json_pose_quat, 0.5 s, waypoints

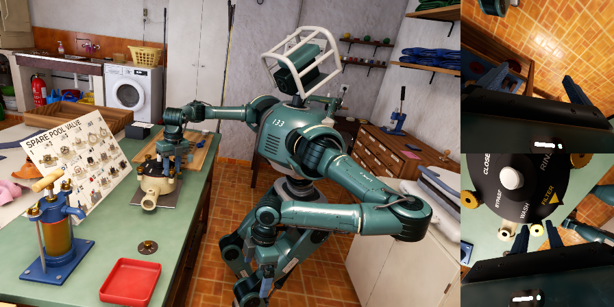R 474 -27 954, 0 0 -100, -90 -43 0, 34. L 281 403 853, 0 0 -100, 0 100 0, 110. Base. Camera 571 916 1437, -29 -88 -38, -96 27 12
{"right": {"position": [0.474, -0.027, 0.954], "rotation": [0.000, 0.844, -0.536, -0.002], "gripper": 0.034}, "left": {"position": [0.281, 0.403, 0.853], "rotation": [0.000, 0.000, -1.000, 0.000], "gripper": 0.110}, "base": [0.000, 0.000, 0.000]}

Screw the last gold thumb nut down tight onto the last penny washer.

{"right": {"position": [0.474, -0.026, 0.954], "rotation": [-0.001, 1.000, 0.013, -0.001]}, "left": {"position": [0.280, 0.403, 0.854]}}
